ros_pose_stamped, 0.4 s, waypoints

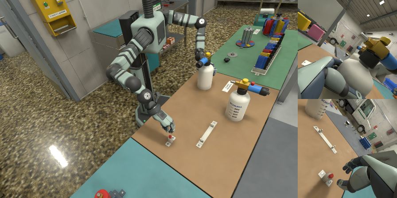R 374 -643 117, 0 -1 -100, 96 -28 0, 26, tips 13 20 104, 20 58 105, 5 58 105, -8 34 56. L 478 -144 126, -11 -99 1, -99 11 0, 81, tips 12 14 102, 17 -88 104, 3 -86 106, -11 -86 102. Base. Camera 561 -1065 760, -38 62 -68, 91 39 -15
right_pose: {position: {x: 0.3739, y: -0.6433, z: 0.1171}, orientation: {x: 0.800, y: 0.599, z: -0.002, w: 0.002}}
right_gripper: {position: 0.0259}
right_thumb: {thumb_x: 0.0129, thumb_y: 0.0197, thumb_z: 0.1042}
right_index: {index_x: 0.0199, index_y: 0.0580, index_z: 0.1051}
right_middle: {middle_x: 0.0054, middle_y: 0.0584, middle_z: 0.1049}
right_ring: {ring_x: -0.0082, ring_y: 0.0338, ring_z: 0.0556}
left_pose: {position: {x: 0.4782, y: -0.1436, z: 0.1263}, orientation: {x: 0.472, y: -0.524, z: 0.472, w: 0.529}}
left_gripper: {position: 0.0806}
left_thumb: {thumb_x: 0.0125, thumb_y: 0.0139, thumb_z: 0.1019}
left_index: {index_x: 0.0173, index_y: -0.0883, index_z: 0.1045}
left_middle: {middle_x: 0.0033, middle_y: -0.0858, middle_z: 0.1057}
left_ring: {ring_x: -0.0111, ring_y: -0.0855, ring_z: 0.1023}
base: {forward: 0.0000, left: 0.0000, turn_left: 0.000}

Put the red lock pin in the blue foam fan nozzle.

right_pose: {position: {x: 0.3831, y: -0.6405, z: 0.0697}, orientation: {x: 0.800, y: 0.599, z: -0.002, w: 0.002}}
right_thumb: {thumb_x: 0.0129, thumb_y: 0.0205, thumb_z: 0.1044}
right_index: {index_x: 0.0200, index_y: 0.0582, index_z: 0.1052}
right_middle: {middle_x: 0.0054, middle_y: 0.0580, middle_z: 0.1050}
right_ring: {ring_x: -0.0082, ring_y: 0.0338, ring_z: 0.0557}
left_pose: {position: {x: 0.4782, y: -0.1437, z: 0.1262}, orientation: {x: 0.475, y: -0.525, z: 0.466, w: 0.531}}
left_gripper: {position: 0.0730}
left_thumb: {thumb_x: 0.0133, thumb_y: -0.0121, thumb_z: 0.1069}
left_index: {index_x: 0.0167, index_y: -0.0724, index_z: 0.1081}
left_middle: {middle_x: 0.0034, middle_y: -0.0771, middle_z: 0.1060}
left_ring: {ring_x: -0.0114, ring_y: -0.0805, ring_z: 0.1032}
base: {forward: 0.0000, left: 0.0004, turn_left: 0.001}
